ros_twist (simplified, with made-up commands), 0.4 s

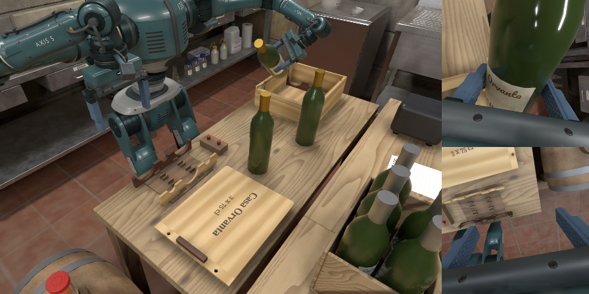R 361 -357 1169, 1 0 -100, 0 -100 0, 110. L 319 360 1045, -66 -31 -68, -75 37 55, 74. Base. Camera 887 -653 1537, -49 60 -63, 77 64 0

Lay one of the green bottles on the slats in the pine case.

right_twist: {linear: {x: 0.000, y: 0.000, z: 0.000}, angular: {x: 0.00, y: 0.00, z: 0.00}}
right_gripper: {position: 0.110}
left_twist: {linear: {x: 0.002, y: 0.197, z: -0.012}, angular: {x: 0.66, y: 0.05, z: -0.10}}
left_gripper: {position: 0.064}
cmd_vel: {linear: {x: 0.000, y: 0.000}, angular: {z: 0.000}}
